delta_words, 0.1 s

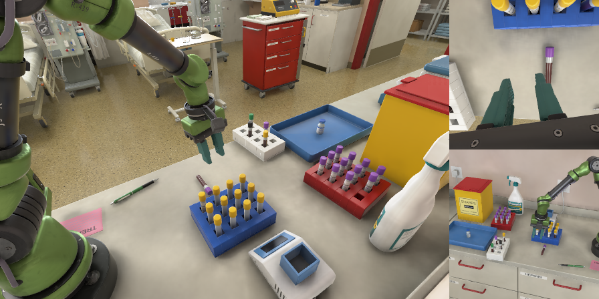R -50 378 475, 13 99 1, -78 10 -62, 32. Camera 477, -3 61 79, 100 5 0

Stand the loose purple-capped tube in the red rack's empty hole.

R left 7 down 14 near 23 tipaway 5 cw 3 tipleft 7
